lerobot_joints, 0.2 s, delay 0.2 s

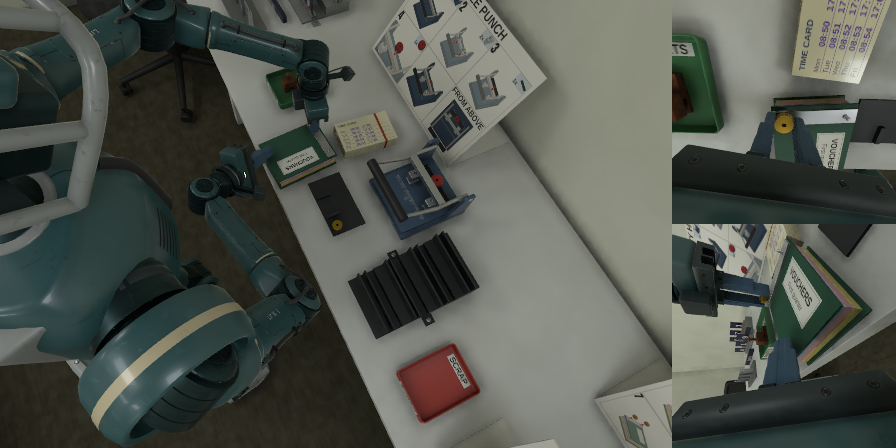R joints 31 -1 -90 84 143 76 -26, 422 128 856, 91 17 -37, -25 -49 -84, 0. L joints 77 18 -100 61 85 -72 -164, 556 115 863, 0 1 -100, -50 -87 -1, 24. Torso joints 464. Base. Camera 132 -342 1745, 30 24 -93, 72 -69 5
{"right_j1.pos": 31.3, "right_j2.pos": -0.9, "right_j3.pos": -90.4, "right_j4.pos": 84.2, "right_j5.pos": 143.0, "right_j6.pos": 76.4, "right_j7.pos": -26.3, "right_grip.pos": 0, "left_j1.pos": 76.5, "left_j2.pos": 17.5, "left_j3.pos": -99.6, "left_j4.pos": 61.1, "left_j5.pos": 84.8, "left_j6.pos": -72.2, "left_j7.pos": -164.4, "left_grip.pos": 22, "t1.pos": 463.6, "forward.pos": 0.0, "left.pos": 0.0, "turn_left.pos": 0.0}

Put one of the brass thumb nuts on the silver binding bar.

{"right_j1.pos": 31.3, "right_j2.pos": -0.9, "right_j3.pos": -90.4, "right_j4.pos": 83.7, "right_j5.pos": 143.7, "right_j6.pos": 75.8, "right_j7.pos": -26.4, "right_grip.pos": 0, "left_j1.pos": 76.2, "left_j2.pos": 17.6, "left_j3.pos": -99.0, "left_j4.pos": 61.0, "left_j5.pos": 84.3, "left_j6.pos": -72.4, "left_j7.pos": -155.8, "left_grip.pos": 32, "t1.pos": 463.3, "forward.pos": 0.0, "left.pos": 0.1, "turn_left.pos": 0.0}
